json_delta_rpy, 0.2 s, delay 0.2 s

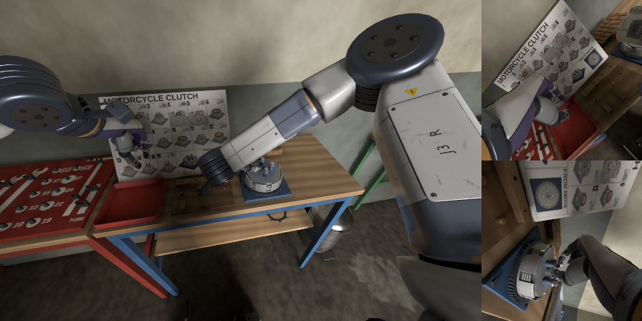R 535 -135 934, 16 -75 -64, 99 14 8, 10, tips 15 29 125, 15 64 125, 7 44 74, -10 41 66, -21 40 59. L 497 177 1033, 0 0 -100, -97 26 0, 11, tips 15 -28 124, 15 -66 126, 7 -43 74, -10 -40 66, -22 -39 59. Base. Camera 133 -14 1308, 75 -13 -65, -18 -98 0

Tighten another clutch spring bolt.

{"right": {"position": {"x": -0.5, "y": 0.3, "z": -0.4}, "rotation": {"roll": 0.0, "pitch": 0.1, "yaw": 0.7}}}
